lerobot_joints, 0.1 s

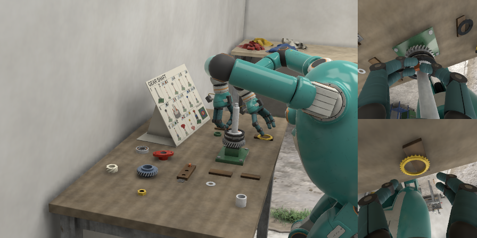R joints 85 81 -76 122 -64 87 -16, 285 -245 53, -57 9 -82, -28 -96 9, 79, tips 0 -49 145, 12 47 146, -12 47 146. L joints 125 40 -94 97 -63 77 -42, 415 -1 121, -22 1 -98, -47 -88 10, 5, tips 0 13 130, 12 -7 130, -12 -11 131. Torso joints 410. Camera 60 1807 766, 28 -91 -32, -95 -30 3
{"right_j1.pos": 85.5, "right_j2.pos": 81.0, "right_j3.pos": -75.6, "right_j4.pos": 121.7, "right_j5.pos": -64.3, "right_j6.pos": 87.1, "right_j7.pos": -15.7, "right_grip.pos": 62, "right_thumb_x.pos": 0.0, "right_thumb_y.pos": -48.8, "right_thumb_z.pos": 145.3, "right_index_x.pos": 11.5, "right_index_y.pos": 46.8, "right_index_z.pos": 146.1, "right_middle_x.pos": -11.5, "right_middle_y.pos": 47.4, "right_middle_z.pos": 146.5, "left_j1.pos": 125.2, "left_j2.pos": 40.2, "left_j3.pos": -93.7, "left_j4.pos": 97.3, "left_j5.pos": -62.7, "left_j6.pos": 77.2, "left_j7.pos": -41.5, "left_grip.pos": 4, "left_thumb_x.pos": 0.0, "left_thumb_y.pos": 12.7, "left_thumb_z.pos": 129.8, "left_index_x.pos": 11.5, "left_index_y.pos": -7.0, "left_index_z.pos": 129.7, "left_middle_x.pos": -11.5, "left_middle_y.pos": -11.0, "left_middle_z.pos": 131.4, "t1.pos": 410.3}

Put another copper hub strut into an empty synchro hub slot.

{"right_j1.pos": 85.5, "right_j2.pos": 81.0, "right_j3.pos": -75.6, "right_j4.pos": 121.7, "right_j5.pos": -64.3, "right_j6.pos": 87.1, "right_j7.pos": -15.6, "right_grip.pos": 63, "right_thumb_x.pos": 0.0, "right_thumb_y.pos": -48.5, "right_thumb_z.pos": 145.3, "right_index_x.pos": 11.5, "right_index_y.pos": 47.2, "right_index_z.pos": 146.1, "right_middle_x.pos": -11.5, "right_middle_y.pos": 47.0, "right_middle_z.pos": 146.5, "left_j1.pos": 124.8, "left_j2.pos": 40.8, "left_j3.pos": -93.7, "left_j4.pos": 97.8, "left_j5.pos": -62.9, "left_j6.pos": 76.4, "left_j7.pos": -40.7, "left_grip.pos": 0, "left_thumb_x.pos": 0.0, "left_thumb_y.pos": 10.5, "left_thumb_z.pos": 128.0, "left_index_x.pos": 11.5, "left_index_y.pos": -7.4, "left_index_z.pos": 129.7, "left_middle_x.pos": -11.5, "left_middle_y.pos": -7.5, "left_middle_z.pos": 129.8, "t1.pos": 410.3}
